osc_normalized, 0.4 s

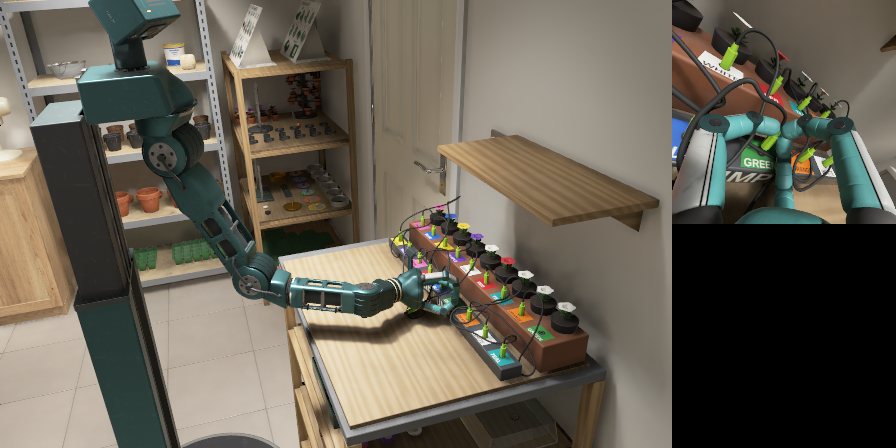R 683 -179 85, 95 -32 -5, -31 -94 17, 3, tips 0 -14 137, 4 3 136, -8 5 135. Base. Camera 115 -1185 808, 23 87 -43, 96 -28 -5

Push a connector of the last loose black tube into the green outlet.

[0.026, -0.016, -0.010, 0.148, 0.279, -0.003, 1.00, 0.000, 0.000, 0.000, 0.000, 0.000, 0.000, 0.000, 0.000, 0.000, 0.000, 0.000, 0.000]
